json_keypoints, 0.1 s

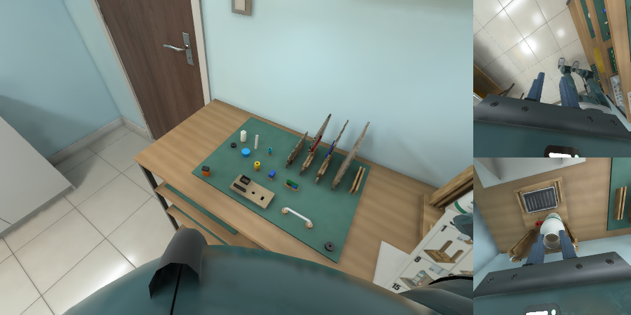R 251 -731 248, -10 9 -99, 70 71 0, 28. L 308 350 416, 0 0 -100, 0 -100 0, 31. Base. Head -12 48. Camera 106 -17 633, 65 -14 -74, -21 -98 0
{"right": {"points": [262.9, -741.5, 366.5, 234.3, -747.6, 247.7, 268.1, -713.5, 247.5]}, "left": {"points": [307.8, 349.3, 535.6, 307.9, 324.5, 415.4, 307.9, 375.2, 415.7]}, "base": [0.0, 0.0, 0.000], "head": [-0.209, 0.839]}

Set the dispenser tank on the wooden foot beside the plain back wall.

{"right": {"points": [263.6, -742.5, 360.6, 237.2, -746.6, 241.7, 266.7, -716.8, 241.5]}, "left": {"points": [308.0, 349.6, 535.4, 308.1, 324.8, 415.3, 308.1, 375.5, 415.6]}, "base": [-0.1, -0.1, 0.000]}
